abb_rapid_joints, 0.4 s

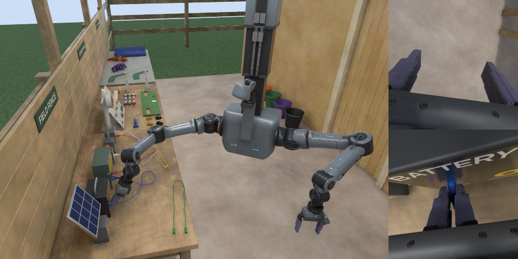R joints 79 57 -69 67 -74 -35 -33, 645 -566 68, 40 -38 -83, -81 -57 -14, 12. L joints -28 111 15 124 -60 4 -24, 395 401 23, 14 -6 -99, 37 -92 11, 94. Torso joints 327. Base. Camera 1463 249 1127, -80 -34 -50, -39 92 0
T_ROB_R: MoveAbsJ [78.6,56.8,-69.4,66.8,-73.6,-35.4,-32.6], vmax, fine, tool0;
T_ROB_R: g_MoveTo 12.2;
T_ROB_L: MoveAbsJ [-28.4,110.7,15.4,123.5,-59.6,4.1,-24.1], vmax, fine, tool0;
T_ROB_L: g_MoveTo 94.0;
Set_torso [327.1];
Set_base [0.0,0.0,0.0];

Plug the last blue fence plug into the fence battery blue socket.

T_ROB_R: MoveAbsJ [78.7,56.7,-69.3,66.6,-73.9,-35.1,-32.6], vmax, fine, tool0;
T_ROB_R: g_MoveTo 28.2;
T_ROB_L: MoveAbsJ [-28.5,110.8,15.5,123.5,-59.6,4.1,-24.1], vmax, fine, tool0;
Set_base [-0.1,0.2,0.0];
